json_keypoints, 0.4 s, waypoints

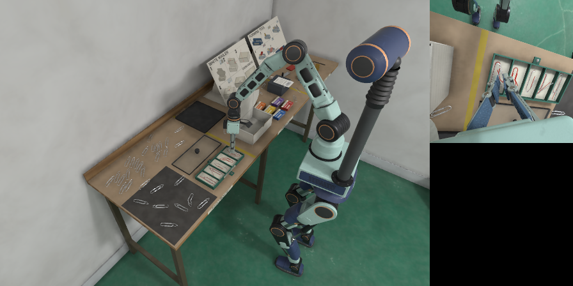R 466 99 54, -6 16 -98, -40 90 17, 11. Base. Camera -38 1096 1186, 37 -61 -70, -86 -51 -2
{"arm": {"points": [473.4, 79.6, 171.8, 472.1, 84.9, 50.9, 459.5, 113.2, 56.4]}, "base": [0.0, 0.0, 0.000]}

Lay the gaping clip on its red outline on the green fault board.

{"arm": {"points": [473.3, 80.0, 154.6, 469.7, 91.4, 34.8, 461.6, 109.3, 38.4]}, "base": [0.0, -0.3, 0.000]}
